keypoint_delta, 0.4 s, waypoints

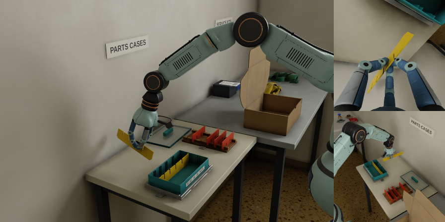R -120 533 1058, -31 95 -4, -63 -23 -74, 0, tips 0 -9 146, 5 4 146, -5 4 145. Base. Camera 626, -1 35 93, 100 3 0

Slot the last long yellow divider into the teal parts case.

R562467471478486562487498495t500524484i472483474m528483475
